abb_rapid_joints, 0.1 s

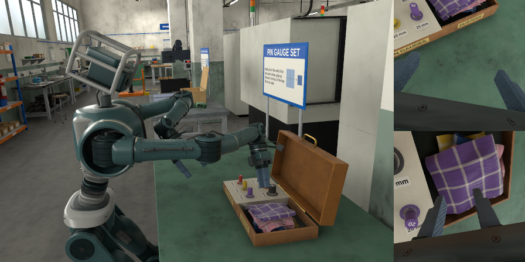R joints 87 7 -90 51 -112 105 -143, 590 -144 125, 1 -44 -90, 8 -90 44, 39. L joints 101 14 -98 133 -129 74 -93, 343 -72 187, 53 -42 -74, -64 -77 -2, 110. Torso joints 368. Base. Camera 194 -1170 634, 14 96 -26, 99 -15 -5
T_ROB_R: MoveAbsJ [86.5,7.1,-89.8,51.3,-112.0,105.3,-142.8], vmax, fine, tool0;
T_ROB_R: g_MoveTo 39.4;
T_ROB_L: MoveAbsJ [100.6,14.3,-98.0,132.6,-129.2,74.4,-92.6], vmax, fine, tool0;
T_ROB_L: g_MoveTo 109.7;
Set_torso [368.1];
Set_base [0.0,0.0,0.0];

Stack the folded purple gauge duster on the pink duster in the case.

T_ROB_R: MoveAbsJ [87.5,7.3,-88.7,51.1,-110.8,105.9,-143.2], vmax, fine, tool0;
Set_base [0.0,0.1,0.0];
